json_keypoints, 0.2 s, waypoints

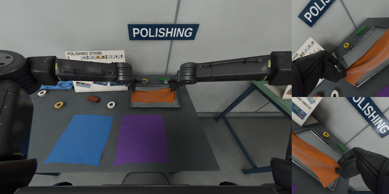R 542 -151 172, 0 0 -100, 100 0 0, 3, tips 13 33 103, 18 46 105, 4 50 105, -10 42 102, -24 44 91. L 542 70 172, 0 0 -100, -100 0 0, 0, tips 14 -29 104, 16 -42 105, 6 -38 53, -8 -36 47, -18 -35 43. Base. Head 0 48. Camera 133 0 565, 67 0 -74, 0 -100 0
{"right": {"points": [541.9, -150.8, 292.1, 531.1, -150.8, 172.1, 553.7, -150.8, 172.2], "thumb": [13.4, 32.7, 103.2], "index": [18.1, 45.8, 105.2], "middle": [3.8, 50.1, 105.1], "ring": [-10.4, 42.1, 102.1], "little": [-23.5, 44.4, 91.5]}, "left": {"points": [541.4, 70.3, 292.4, 531.9, 70.4, 172.3, 551.9, 70.3, 172.4], "thumb": [13.8, -29.1, 104.3], "index": [16.3, -41.6, 105.0], "middle": [5.8, -37.7, 53.1], "ring": [-8.2, -36.0, 47.3], "little": [-18.4, -35.4, 42.9]}, "base": [0.0, 0.0, 0.000], "head": [-0.001, 0.838]}

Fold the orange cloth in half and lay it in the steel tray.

{"right": {"points": [562.4, -156.0, 288.4, 557.0, -156.0, 168.1, 576.9, -156.0, 168.8], "thumb": [14.4, 43.3, 99.1], "index": [16.8, 38.6, 102.3], "middle": [3.1, 46.6, 104.0], "ring": [-10.5, 42.4, 102.2], "little": [-23.4, 45.2, 91.5]}, "left": {"points": [561.9, 65.1, 288.6, 556.4, 65.1, 168.3, 576.4, 65.1, 169.1], "thumb": [14.4, -43.2, 99.2], "index": [16.4, -28.9, 99.1], "ring": [-8.3, -35.4, 47.9], "little": [-18.1, -35.5, 43.0]}, "base": [0.0, -0.1, 0.000]}
